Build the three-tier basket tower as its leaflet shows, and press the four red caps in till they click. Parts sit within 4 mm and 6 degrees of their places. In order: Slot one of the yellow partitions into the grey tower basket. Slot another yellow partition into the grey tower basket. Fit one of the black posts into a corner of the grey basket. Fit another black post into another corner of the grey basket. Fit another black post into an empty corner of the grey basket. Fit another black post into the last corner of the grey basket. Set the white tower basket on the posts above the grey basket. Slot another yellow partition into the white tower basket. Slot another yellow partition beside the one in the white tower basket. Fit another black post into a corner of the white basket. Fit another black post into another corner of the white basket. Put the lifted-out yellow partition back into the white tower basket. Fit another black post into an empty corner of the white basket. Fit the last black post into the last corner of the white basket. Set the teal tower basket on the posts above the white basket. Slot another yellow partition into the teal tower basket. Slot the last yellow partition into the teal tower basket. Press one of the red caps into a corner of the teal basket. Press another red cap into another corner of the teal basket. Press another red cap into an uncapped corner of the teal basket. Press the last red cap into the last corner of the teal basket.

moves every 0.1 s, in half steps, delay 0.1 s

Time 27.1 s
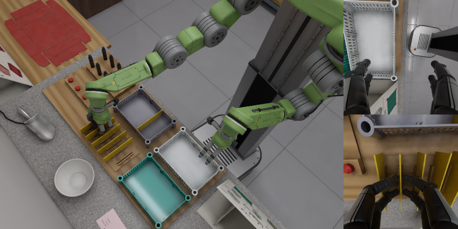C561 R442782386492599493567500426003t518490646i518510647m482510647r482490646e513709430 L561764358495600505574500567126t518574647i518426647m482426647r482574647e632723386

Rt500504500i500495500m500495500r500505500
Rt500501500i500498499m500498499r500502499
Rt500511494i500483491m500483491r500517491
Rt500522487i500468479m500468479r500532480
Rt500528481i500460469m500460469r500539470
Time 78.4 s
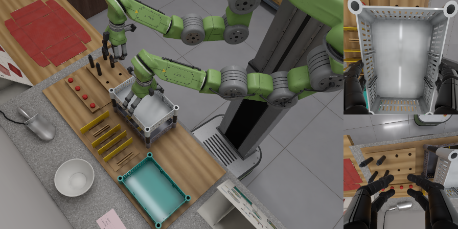C561 R453744452483598488560500420028t518478647i518522647m482522647r482479647e535714464 L487754403495600505574500567126t518583641i518418641m482418641r482583640e566703392

Le497500501
hold
L503502499500500500500
Lt500481507i500524508m500525509r500471510
Lt500494503i500508504m500508504r500491505
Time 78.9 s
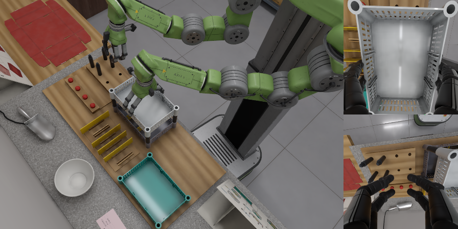C561 R453744452483598488560500420028t518478647i518522647m482522647r482479647e535714464 L487754403496600505574500567126t518583641i518418641m482418641r482583640e566702392

L504500499t500501500i500499500m500499500r500501500
Lt500501499i500499499m500499499r500501499
Lt500501499i500499499m500499499r500501499
Lt500502498i500499498m500499498r500501498
Lt500506495i500495496m500495496r500505496
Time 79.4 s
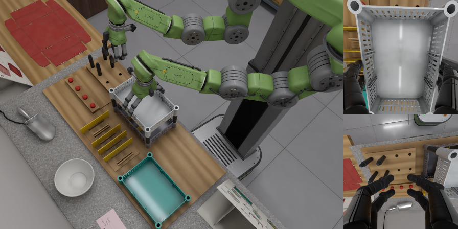C561 R453744452483598488560500420028t518478647i518522647m482522647r482479647e535714464 L487754403496600505574500567126t518585639i518415640m482415639r482587638e566703392

Lt500507495i500494495m500493495r500507495
Lt500504497i500495497m500495497r500505497
L504496499r500501500
Lr500499501
Li500499500
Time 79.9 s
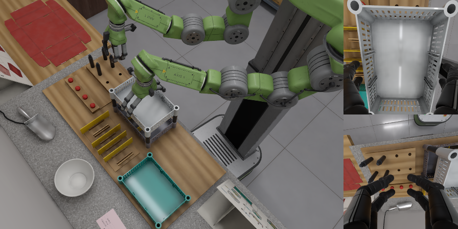C561 R453744452483598488560500420028t518478647i518522647m482522647r482479647e535714464 L487754403496600505574500567126t518592634i518409635m482409635r482592635e566702392

hold
hold
R504488480t500505500i500495500m500495500r500505500 L504472499
R505478458 L507444498
R506482428500498500500t500505500i500495500m500495500r500505500 L520424490
R507496406t500503499i500496499m500496499r500504499 L539422477
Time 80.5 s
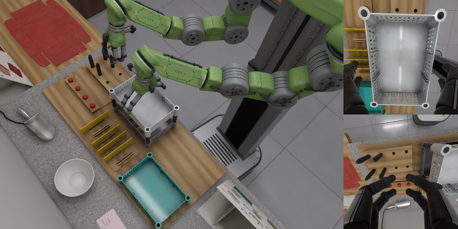C561 R453741443484598488560500420019t518483647i518518647m482518647r482483647e534712461 L488744402495600505574501567126t518591634i518408635m482409635r482592635e567698392

R509502394500498500500t500510496i500486495m500486495r500514495e492498460 L565454460e542498480
R510500392t500502499i500497499m500497499r500503499 L584498447e562528476
R510500392500496500500t500506498i500491497m500491497r500509497 L592524444e573536475
R509502394t500496503i500505503m500506503r500494503e488496473 L593532446e577540477
R507502393497498501500t500496502i500505502e484496453 L591536447e540520488
